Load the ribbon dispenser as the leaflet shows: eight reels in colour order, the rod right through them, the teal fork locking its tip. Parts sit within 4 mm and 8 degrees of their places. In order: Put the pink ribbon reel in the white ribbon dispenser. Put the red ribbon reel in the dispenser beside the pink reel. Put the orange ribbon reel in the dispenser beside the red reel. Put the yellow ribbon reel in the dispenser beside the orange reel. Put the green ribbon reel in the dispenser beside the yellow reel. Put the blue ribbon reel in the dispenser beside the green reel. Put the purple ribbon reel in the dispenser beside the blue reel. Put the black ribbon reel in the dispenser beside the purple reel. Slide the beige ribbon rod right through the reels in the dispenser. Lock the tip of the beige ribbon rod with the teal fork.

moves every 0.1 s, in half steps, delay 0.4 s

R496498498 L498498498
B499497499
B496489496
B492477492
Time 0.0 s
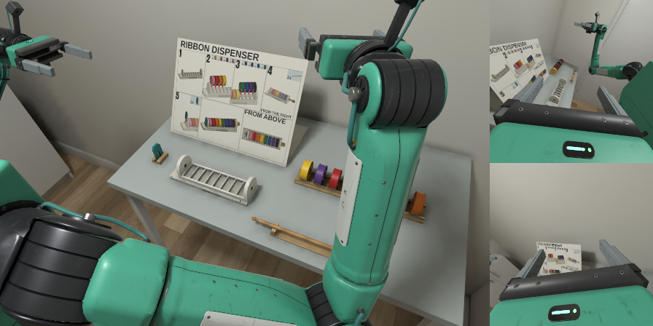C547 R533565372493517598599513504110e525642286 L391592419592516465469481407110e282647402

B487466489
B484458486
B481451483
B479445481
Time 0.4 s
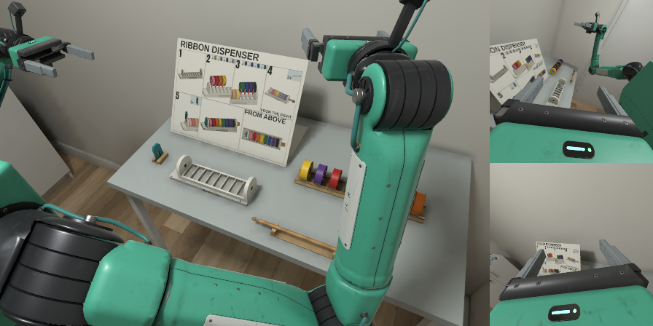C547 R535564369494517598599513503110e526642284 L393592417592516465468481407110e285647401

R500498498 B478442481
B478442480
B478442480
B479446482
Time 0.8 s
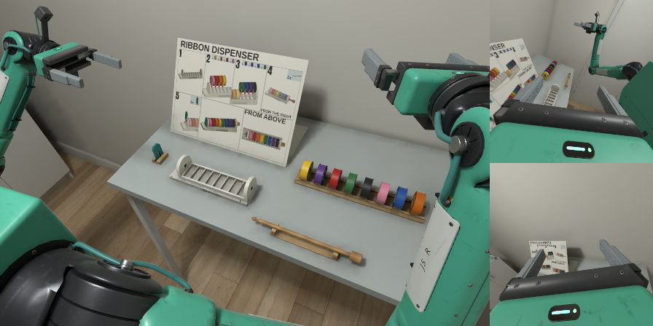C547 R556565347499517599599513499110e541642265 L417592402590516460463481409110e305647393

B481452483
B485460486
B488467489
L494500504 B492478493
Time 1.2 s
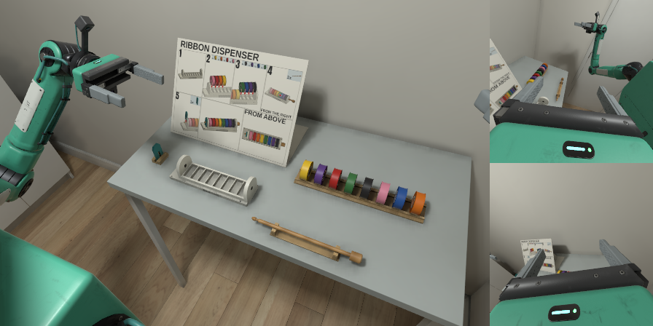C547 R581565318505517598599514493110e560642237 L445592381588516455458481411110e332647379

B496490496
hold
hold
hold
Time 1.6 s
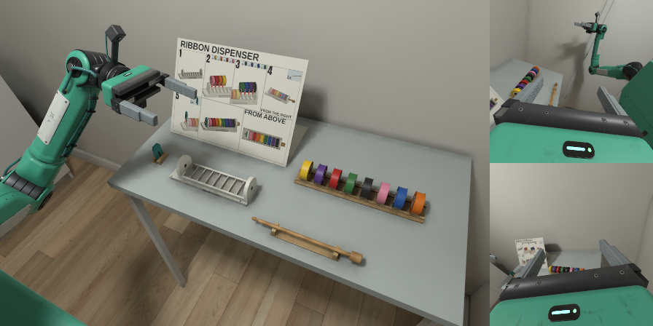C547 R596565298509517598598514489110e573642216 L463592367586516452455481413110e351647368

hold
hold
hold
hold
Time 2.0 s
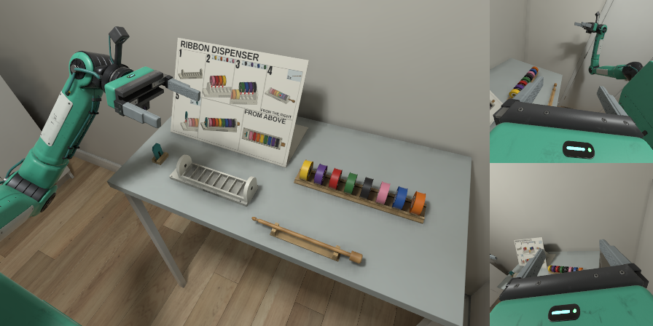C547 R596564297509517598598513488110e575642213 L463592366586516451454481413110e354647366

R491508511496494498464 L485510511504500504460
R486522523494488496500 L472522524507500509460
R482534537491482491500 L459532537513502515460
R479544547487476489500 L449542549517502519476
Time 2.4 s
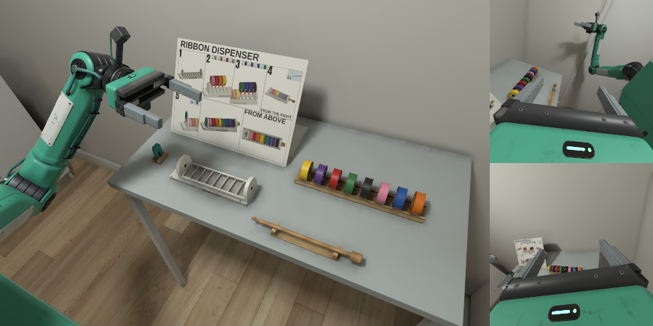C547 R597565297509517598598513488110e575642213 L464592366586516451454481413110e354647366

R476550553485474489500 L442550558519502521500
R474554554485472487500 L440554560520502523500
R474556554485472487500 L438554562522504524500
R476556553485472489500e508490525 L438552562520502523500
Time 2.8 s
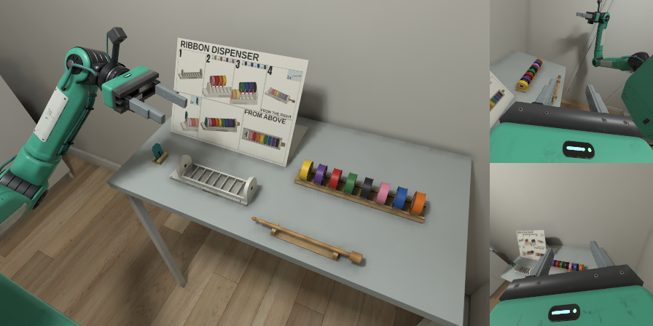C547 R595570302501521598599509496074e575642214 L459596371584525452455483412060e350644367

R476554553483472487500e512486531 L438552562520502525500
R476554555483472487500 L438552562520502525500
R476556553485472487500 L438554564520502523500
R477554551485472489500 L440554562521502521500
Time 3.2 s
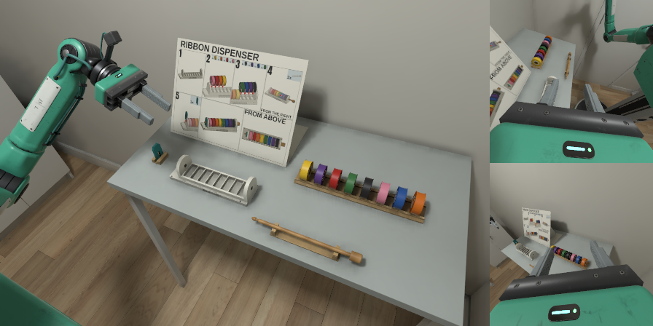C547 R589584316482535592598500519074e576641216 L444609386576548456456489411050e341638367

R476556553485472489500 L444562560521502521500
R478554553485472487500 L454566557519502519500
R479556551485472487500e501494568 L464570552513502517500
R481554551485472487500e497496570 L477568543509500513500
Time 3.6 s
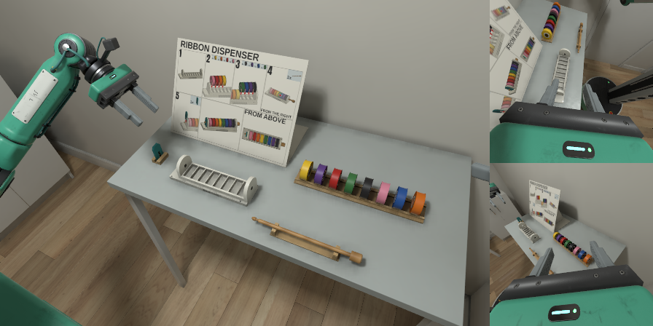C547 R585595326468546583592495538074e578638223 L432620399567565463456494411050e335632367

R479556551483472487500e495492572 L488558529507500509500
R479554549483472487500 L497542518
R481556549485472489500 L499526508
R483558549485474489500 L500516504
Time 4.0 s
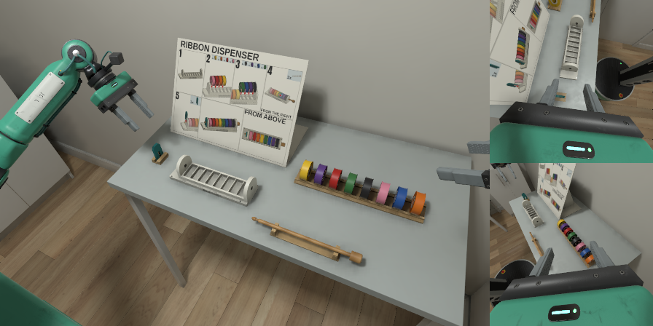C547 R580610340455561566579493561074e579636235 L421637413555579471455499411050e332630366

R483564551485474487500e491480568
R486572553487474487500e492474562 L500500498
R493576546489480489500
R497574538493486491500
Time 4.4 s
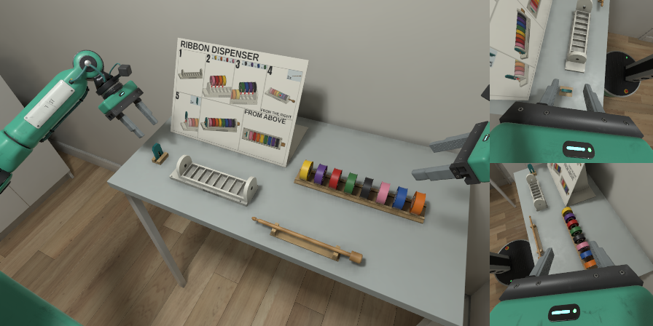C547 R576623352448572546563495577074e578633250 L420646417553581473454500411050e333632366

R502562528496492496500
R505546518498496498500
R503530508
R502518504
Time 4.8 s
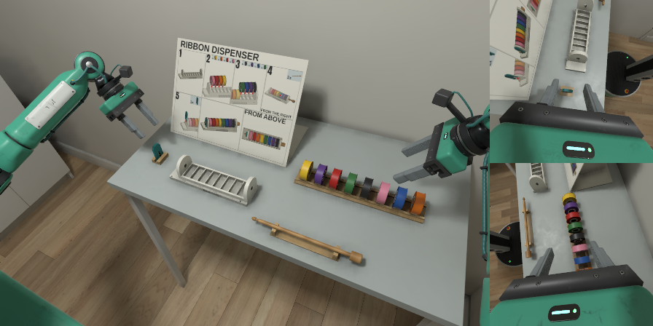C547 R574639363448580529548499588074e576630263 L420646417553581473455500411050e333632366

R500508500
hold
hold
hold
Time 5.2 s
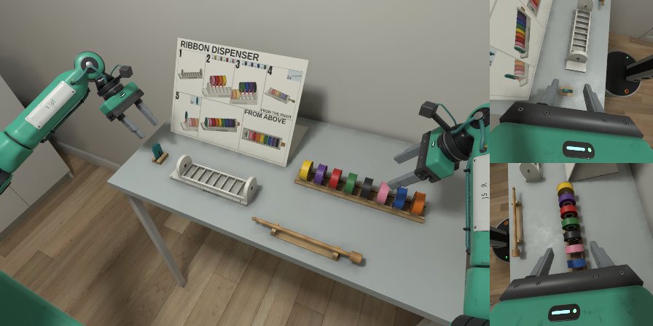C547 R575648367448581526545500589074e573631268 L420646417553581473455500411050e333632366

hold
hold
hold
R500496496 L500496496
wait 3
R496508500
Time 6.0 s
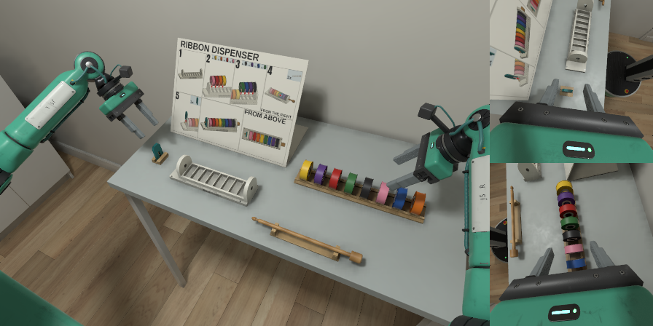C547 R575650367448581527545500589074e573631268 L420646417553581473455500411050e333632366

R492528501
R490548501
R492562501
R494562502
R496554498
